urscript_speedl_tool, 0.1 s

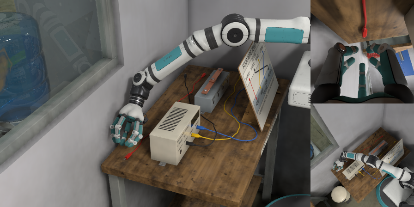R -173 992 1389, -34 68 -65, 13 -65 -75, 42, tips 0 -29 147, 28 -9 146, 17 23 147, -17 24 147, -28 -9 146. Base. Camera 1069, -2 51 86, 100 5 0

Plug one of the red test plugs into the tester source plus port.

speedl(in_tool([0.000, 0.000, 0.000, 0.00, 0.00, 0.00]), a=5)
rq_move(186)
set_thumb([0.000, 0.000, 0.000])
set_index([0.000, 0.000, 0.000])
set_middle([0.000, 0.000, 0.000])
set_ring([0.000, 0.000, 0.000])
set_little([0.000, 0.000, 0.000])
set_base([0.000, 0.000, 0.00])
